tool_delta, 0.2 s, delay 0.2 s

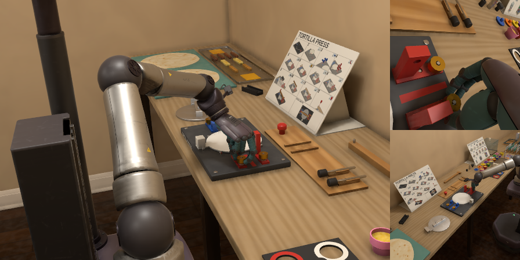R 92 636 1288, 1 100 0, 83 -1 -56, 22, tips 15 28 124, 24 63 125, 6 66 126, -10 41 57, -22 41 51. Base. Camera 682, -3 39 92, 100 7 0

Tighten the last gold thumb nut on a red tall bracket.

R498501500501500402508t499496500i500505500m500503500r500500500l500500500 B500500500
